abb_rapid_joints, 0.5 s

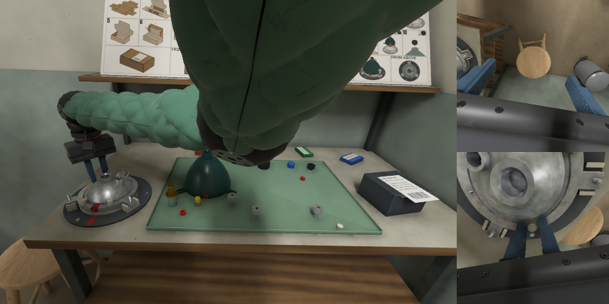R joints 49 5 -73 66 47 -84 12, 784 156 42, 0 -1 -100, -71 70 -1, 21. L joints 20 70 -30 124 69 -93 42, 571 438 296, 0 0 -100, 0 100 0, 110. Torso joints 929. Base. Camera 256 -224 401, 90 -1 -44, 1 -100 3
T_ROB_R: MoveAbsJ [49.2,4.6,-72.8,66.3,47.4,-83.9,12.2], vmax, fine, tool0;
T_ROB_R: g_MoveTo 21.4;
T_ROB_L: MoveAbsJ [19.6,69.7,-30.2,124.3,68.7,-93.1,42.2], vmax, fine, tool0;
T_ROB_L: g_MoveTo 110.0;
Set_torso [929.3];
Set_base [0.0,0.0,0.0];

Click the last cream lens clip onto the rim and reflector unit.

T_ROB_R: MoveAbsJ [50.5,9.6,-70.9,76.1,49.5,-89.5,16.3], vmax, fine, tool0;
T_ROB_L: MoveAbsJ [19.6,69.7,-30.3,124.4,68.6,-93.1,42.3], vmax, fine, tool0;
